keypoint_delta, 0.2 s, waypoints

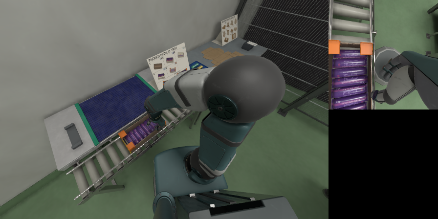R -74 624 299, -57 82 -1, 82 57 -5, 40, tips 15 19 124, 21 74 125, 4 74 125. Base. Head -7 56. Camera 1607, 0 83 56, 100 0 0

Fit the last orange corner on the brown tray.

R475488499500494452496498480t500499500i500500500m500500500 B499500500
